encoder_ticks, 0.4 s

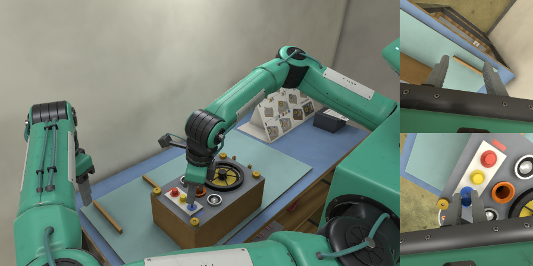R joints 110 -10 -97 89 -78 75 58, 449 233 177, 13 11 -99, 64 -77 0, 16. L joints 110 63 -100 88 99 -99 -42, 602 464 222, 0 -1 -100, 92 40 0, 56. Torso joints 546. Base. Camera 15 618 716, 62 -59 -51, -69 -72 0
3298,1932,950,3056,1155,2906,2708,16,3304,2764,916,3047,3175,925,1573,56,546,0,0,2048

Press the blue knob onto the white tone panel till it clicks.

3284,1930,934,3061,1140,2891,2713,0,3304,2764,916,3047,3175,925,1573,56,546,0,0,2048
